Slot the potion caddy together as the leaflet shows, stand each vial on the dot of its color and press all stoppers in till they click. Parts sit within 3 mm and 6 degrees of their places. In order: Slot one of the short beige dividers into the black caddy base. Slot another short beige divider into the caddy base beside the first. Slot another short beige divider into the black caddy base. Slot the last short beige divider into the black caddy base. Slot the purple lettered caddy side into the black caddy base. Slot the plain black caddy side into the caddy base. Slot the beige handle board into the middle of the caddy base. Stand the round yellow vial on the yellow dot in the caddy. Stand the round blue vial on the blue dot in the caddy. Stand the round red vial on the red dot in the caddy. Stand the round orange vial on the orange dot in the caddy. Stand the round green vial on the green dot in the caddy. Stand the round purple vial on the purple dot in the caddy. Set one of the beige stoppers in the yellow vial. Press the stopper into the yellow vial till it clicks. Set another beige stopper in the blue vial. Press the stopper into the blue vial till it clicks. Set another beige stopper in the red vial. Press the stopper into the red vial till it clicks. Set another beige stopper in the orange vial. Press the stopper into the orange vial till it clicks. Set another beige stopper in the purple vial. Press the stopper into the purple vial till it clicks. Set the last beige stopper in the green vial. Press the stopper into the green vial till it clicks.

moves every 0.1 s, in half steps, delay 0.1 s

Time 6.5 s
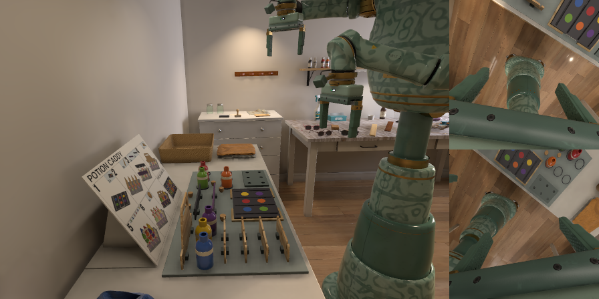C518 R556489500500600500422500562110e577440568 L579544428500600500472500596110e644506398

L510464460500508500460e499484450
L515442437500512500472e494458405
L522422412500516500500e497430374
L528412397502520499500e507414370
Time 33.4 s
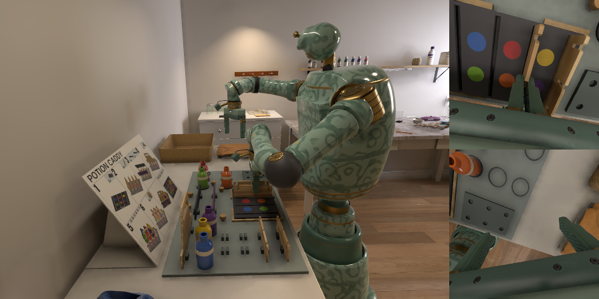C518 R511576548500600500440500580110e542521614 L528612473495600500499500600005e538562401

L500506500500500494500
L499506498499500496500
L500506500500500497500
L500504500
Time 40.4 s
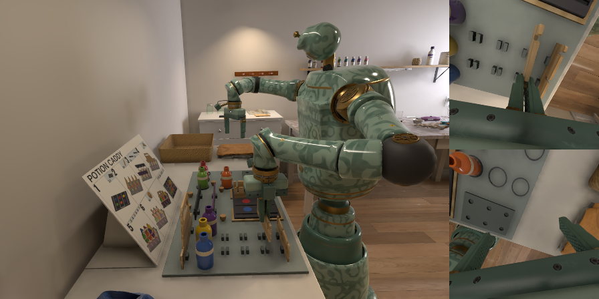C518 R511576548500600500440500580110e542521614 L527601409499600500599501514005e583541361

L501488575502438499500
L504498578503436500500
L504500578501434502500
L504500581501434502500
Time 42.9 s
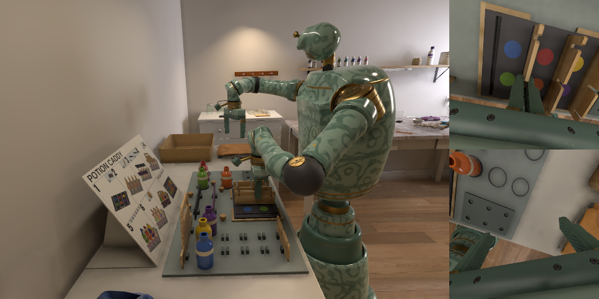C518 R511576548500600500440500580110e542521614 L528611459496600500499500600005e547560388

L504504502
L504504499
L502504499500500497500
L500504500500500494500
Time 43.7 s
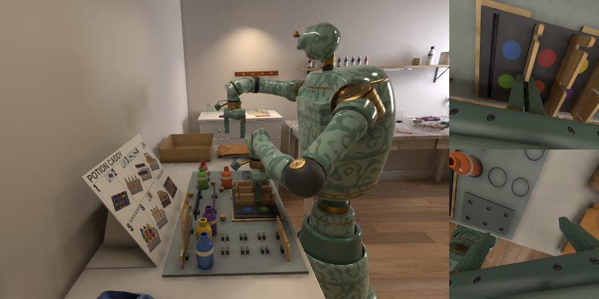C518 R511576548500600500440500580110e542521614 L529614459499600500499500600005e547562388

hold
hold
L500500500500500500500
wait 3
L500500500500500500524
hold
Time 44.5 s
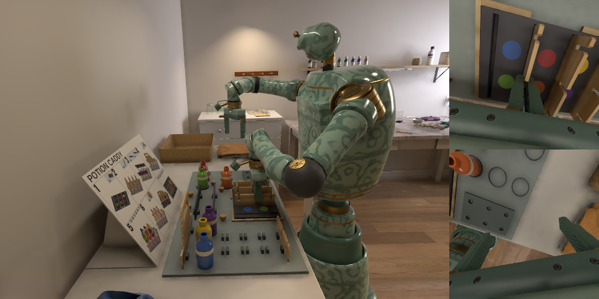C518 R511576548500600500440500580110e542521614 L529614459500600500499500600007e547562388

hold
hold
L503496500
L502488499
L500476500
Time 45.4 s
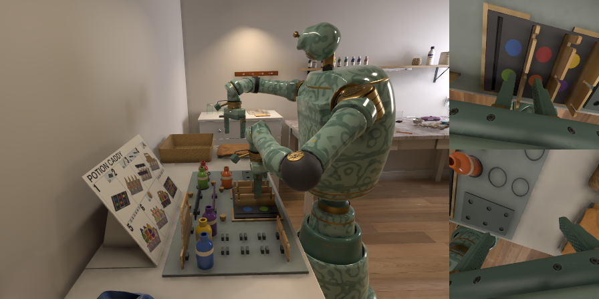C518 R511576548500600500440500580110e542521614 L529606458499600500500500600029e545556387

L514496443500548500500
L517498430500560500500
L518500423498564501500e571494444
L519500421497566500500e576490445
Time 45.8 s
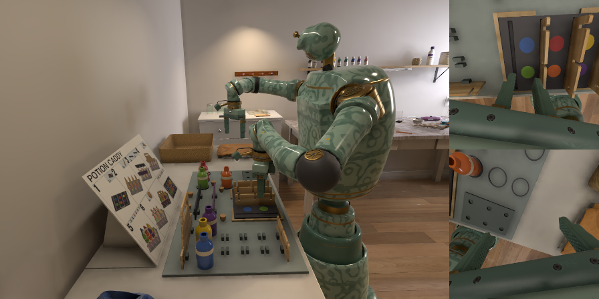C518 R511576548500600500440500580110e542521614 L531604448499600501531499595029e553554378

L519500421499566498500
L517500422499566498500
L519500421498568501500
L517498419498568501500
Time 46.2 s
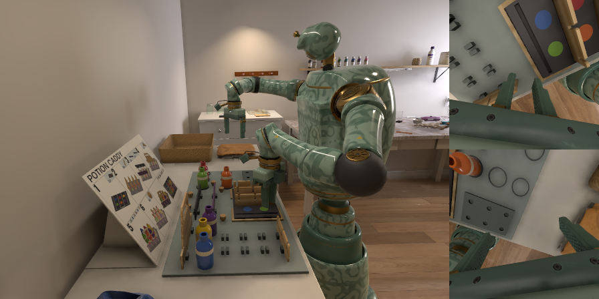C518 R511576548500600500440500580110e542521614 L535604431500600500572500570029e570550367

L517498419500568500500
L517498422500566500500
L517500430500558500500
L513500441498550501500
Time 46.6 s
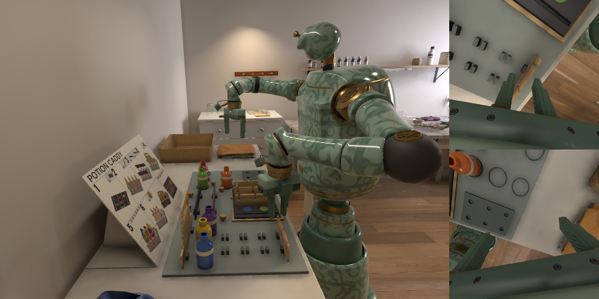C518 R511576548500600500440500580110e542521614 L539604414500600500596500527029e586538360

L509504461498534501500
L506506482499516498500
L502504493499506498500
L502502499500502500500
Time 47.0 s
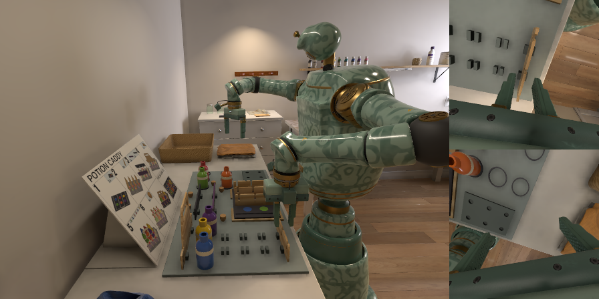C518 R511576548500600500440500580110e542521614 L541605405500600500600500502029e593531359

hold
hold
L500510500
L500524500
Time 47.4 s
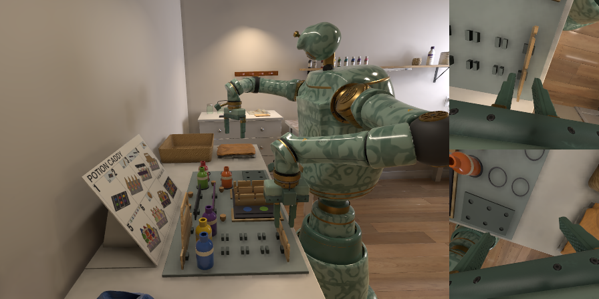C518 R511576548500600500440500580110e542521614 L541605405499600500600501501029e593531359

L503534500
L501536502
L502532499
L502524499
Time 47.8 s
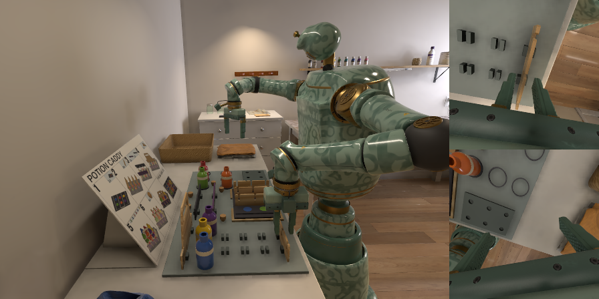C518 R511576548500600500440500580110e542521614 L541611405500600500600500501029e592534359

L501516502
L501510502
L500504500
hold
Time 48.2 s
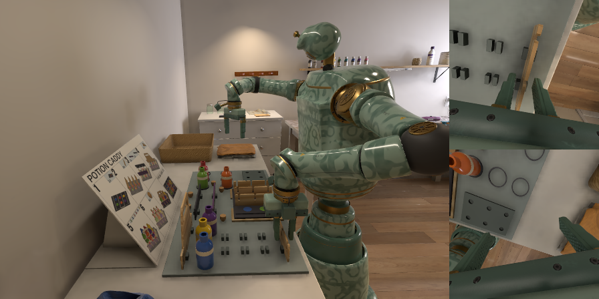C518 R511576548500600500440500580110e542521614 L541616405500600500600500501029e591536359

L500500500500500500472
hold
hold
hold
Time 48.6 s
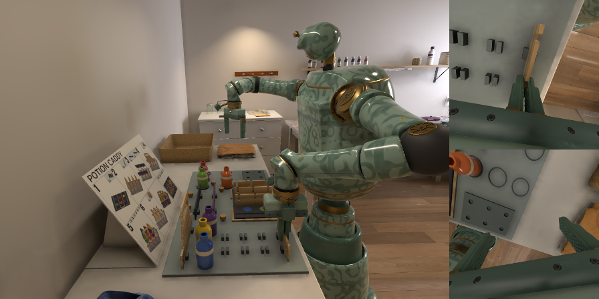C518 R511576548500600500440500580110e542521614 L541616405500600500600500501005e591536359

hold
hold
L500488500
L501476502500498500500
L500460506500494500500
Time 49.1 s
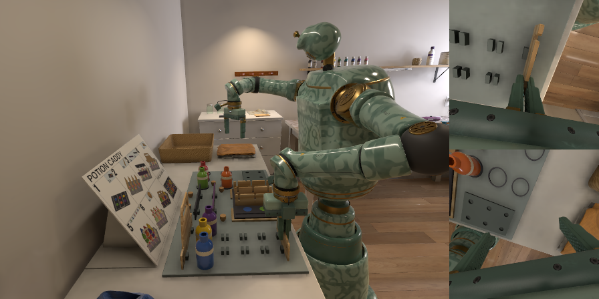C518 R511576548500600500440500580110e542521614 L541614405500600500600500501005e592536359

L498452513500486500500
L492466525500472500500
L489484539502456499500
L485496550503444500500
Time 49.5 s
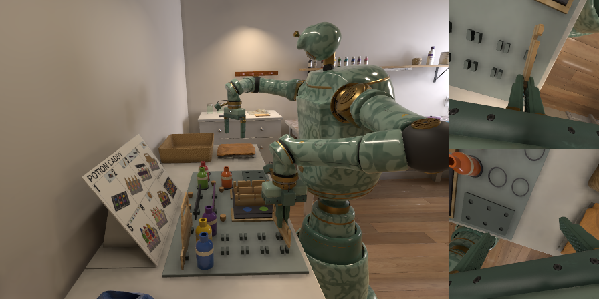C518 R511576548500600500440500580110e542521614 L540607409499600500599501517005e591534359

L483500554503438500500
L484500558501436502500
L484500558501436502500
L483500557501436502500
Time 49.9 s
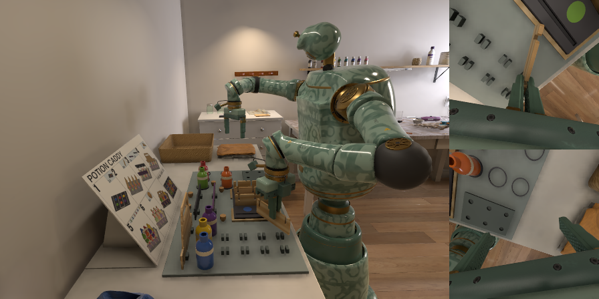C518 R511576548500600500440500580110e542521614 L536606420499600501582500558005e582544362

L483500557503434500500
L483500557503434500500
L483498557501434502500
L485498556501436502500
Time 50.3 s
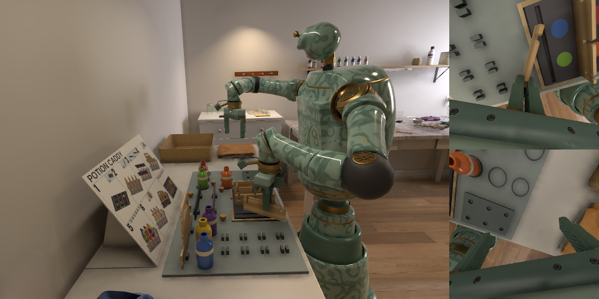C518 R511576548500600500440500580110e542521614 L532607432498600502546500589005e571552368

L485498553501438502500
L487500543501448502500
L491500532498462501500
L496506520500478500500
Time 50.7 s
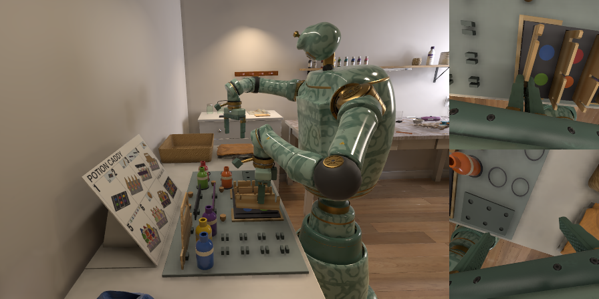C518 R510576548500600500440500580110e542521614 L529607442496600500506500600005e560556375

L499514508500490500500
L501516502501496502500
L500514500
hold
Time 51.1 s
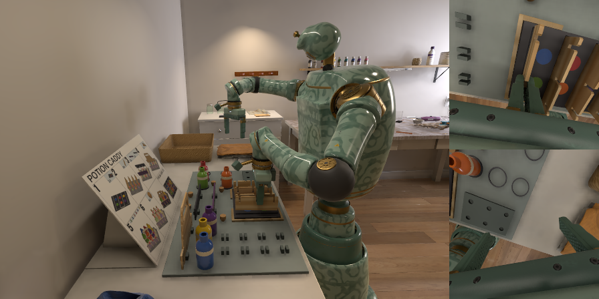C518 R511576548500600500440500580110e542521614 L529609444496600500499500600005e558558377

hold
hold
L503502500
L503506500499500498500
L503510500
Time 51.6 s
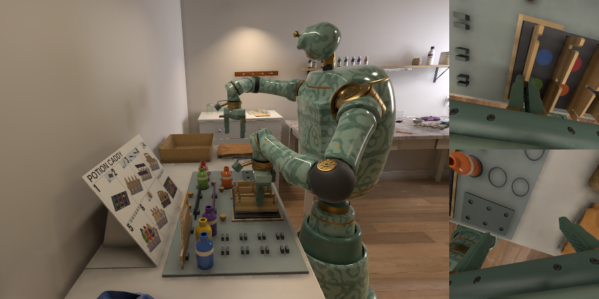C518 R511576548500600500440500580110e542521614 L529610444496600500499500600005e558558377

L503510500
L503508500
L504504499
L504504499
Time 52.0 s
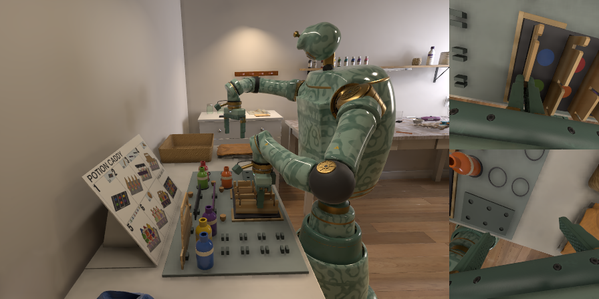C518 R511576548500600500440500580110e542521614 L529612444496600500499500600005e559559377

L503504500500500497500
L500506500500500494500
L500506500500500494500
L500506500
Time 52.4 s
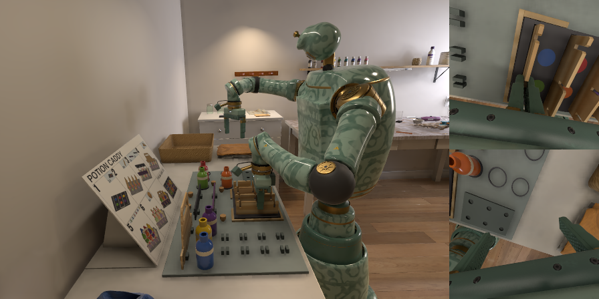C518 R511576548500600500440500580110e542521614 L529614444499600500499500600005e559560378

L500504500499500498500
L500504500
hold
hold
L500500500
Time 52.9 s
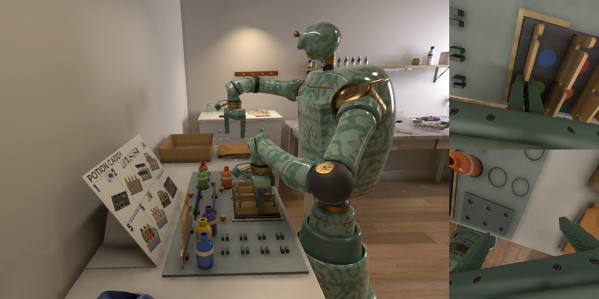C518 R511576548500600500440500580110e542521614 L529614444500600500499500600005e558560378

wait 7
L500500500500500500524
hold
hold
hold
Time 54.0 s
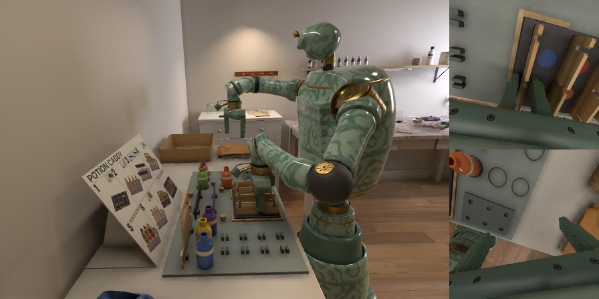C518 R511576548500600500440500580110e542521614 L529614444500600499499501600028e558560378

L503496500
L502488499
L500476500
L498456501500502500500
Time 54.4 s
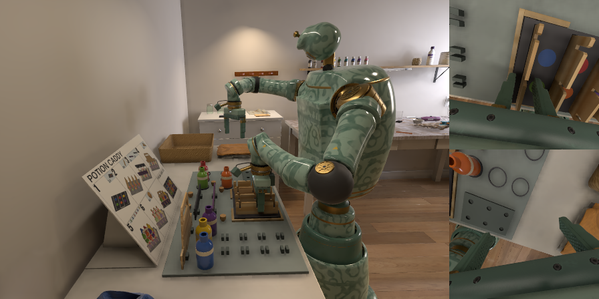C518 R511576548500600500440500580110e542521614 L529613444500600499499501600029e558560378

L494446502500508500500
L483460504502520499500
L468482509502534499500
L455496512500550500500
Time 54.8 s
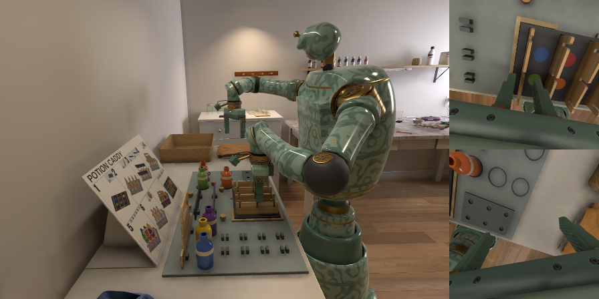C518 R511576548500600500440500580110e542521614 L527604445500600500506500600029e555555378

L446498514500560500500
L443500517500564500500e475520532
L443500517501566502500e476522536
L443500517501566502500e478520535
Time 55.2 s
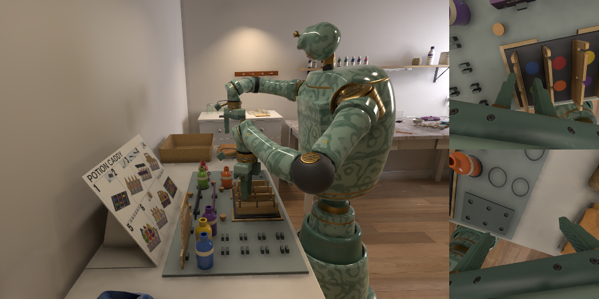C518 R511576548500600500440500580110e542521614 L516604448500600500545500589029e549557383

L442500516500564503500e476516536
L442500516500564503500e476516539
L442498516500566503500e477516541
L443500517501566502500e477516544
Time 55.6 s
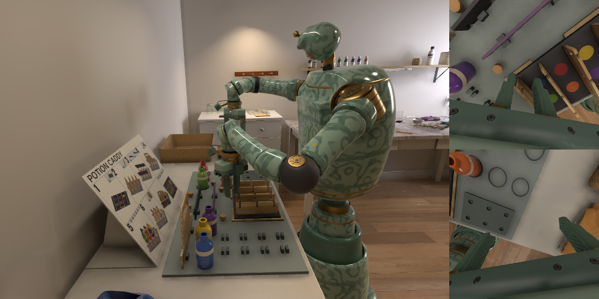C518 R511576548500600500440500580110e542521614 L504604451500600500581500558029e544561391

L445500516500564500500e478516545
L451500513498556501500
L459502511500546503500
L474506507501530502500
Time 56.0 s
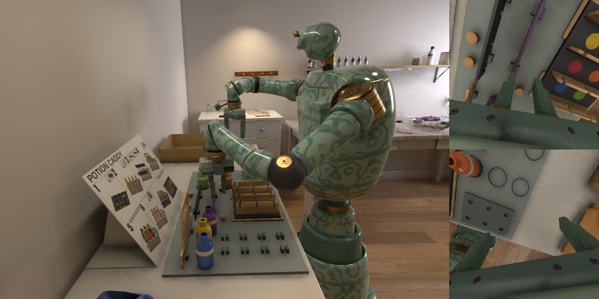C518 R510576548500600500440500580110e542521614 L492604454501600500599499516029e539563401

L487510503501516502500
hold
L500502500
hold
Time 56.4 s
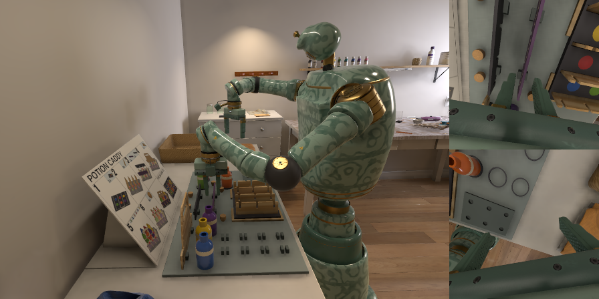C518 R510576548500600500440500580110e542521614 L488605455500600501600500501029e538565404

hold
L502510517498500501500
L500524534
L501534547
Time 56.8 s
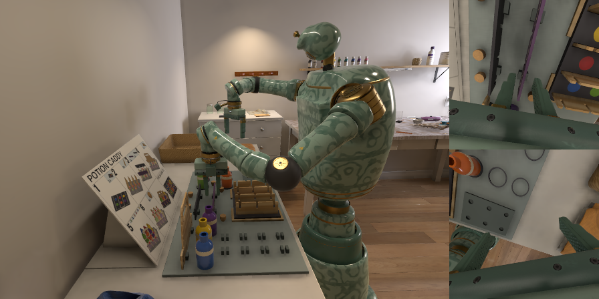C518 R511576548500600500440500580110e542521614 L488606456500600501600500501029e538566405

L501536547
L502530533
L500522513
L501516502
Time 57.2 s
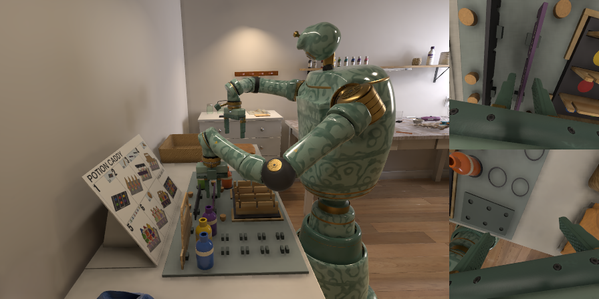C518 R510576548500600500440500580110e542521614 L488613465500600500600500501029e537570413

L502510499
L500504500
hold
hold
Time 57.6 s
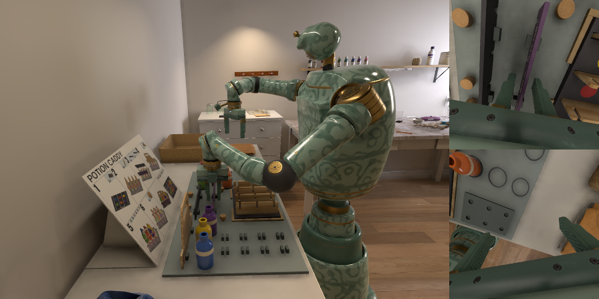C518 R511576548500600500440500580110e542521614 L488616465500600500600500501029e538571413

L502500499500500500472
hold
hold
hold
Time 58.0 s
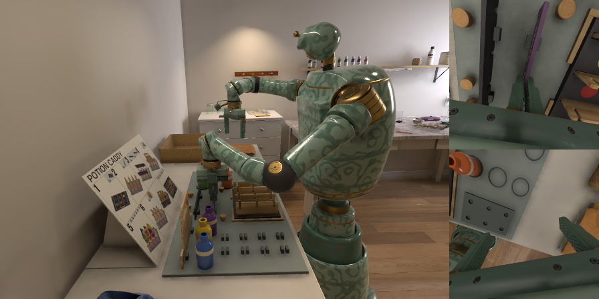C518 R511576548500600500440500580110e542521614 L488616465500600500600500501004e538571413

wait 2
L500490500
L501478502
L503450500
L510428499e483464486
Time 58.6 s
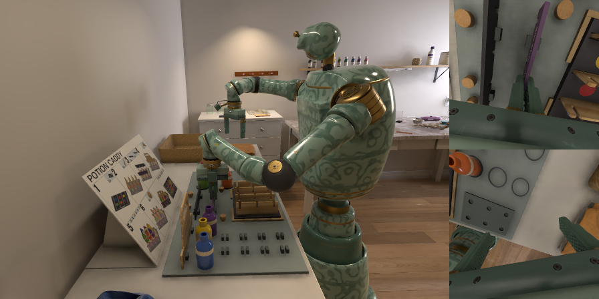C518 R511576548500600500440500580110e542521614 L488614465500600500600500501004e537570413

L531420502
L557426501
L585450501
L609476501499500498500
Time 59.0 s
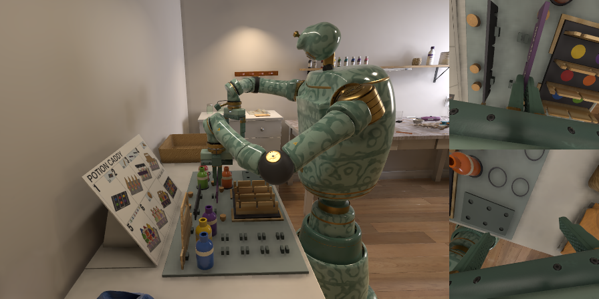C518 R510576548500600500440500580110e542521614 L494599466498600500600502501004e535561407

L622494501e517492459
L623498502e517496467
L623500502e513496475
L618500502
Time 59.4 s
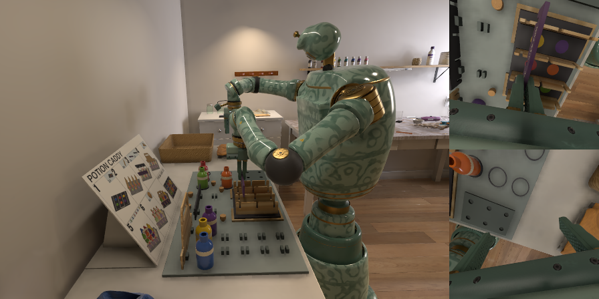C518 R511576548500600500440500580110e542521614 L518596466498600500600502501004e538558398

L598502500
L571502500
L543508500
L518514500
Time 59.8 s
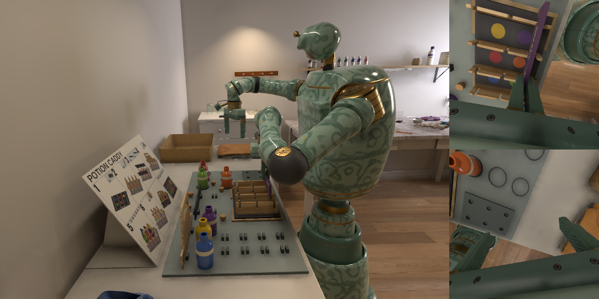C518 R511576548500600500440500580110e542521614 L538596466498600500600502501004e539557396

L506516500
L503514500
hold
hold
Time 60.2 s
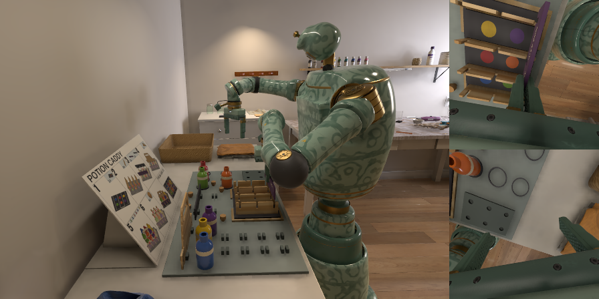C518 R511576548500600500440500580110e542521614 L540600466499600500600501501004e540559396

hold
L502502499
L503504497503498500500
L503508497e516522494
L502510499503500500500e513520497
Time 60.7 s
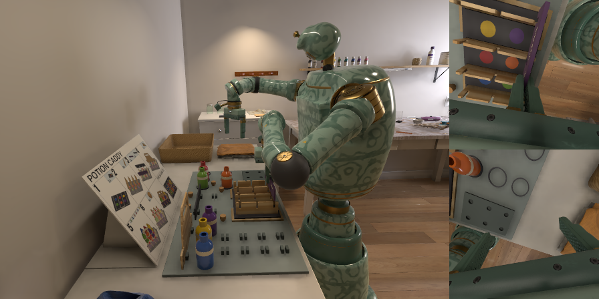C518 R511576548500600500440500580110e542521614 L540600466499600500600501501004e541560395

L500510500e509512498
L500510500
L500510500
L502512499
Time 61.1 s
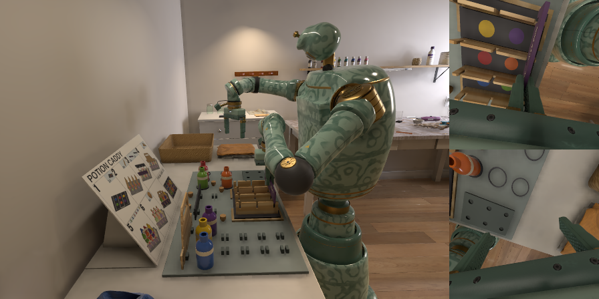C518 R510576548500600500440500580110e542521614 L540602466499600502600501501004e543563394

L502510499
L501510502
L501510502
L501510502
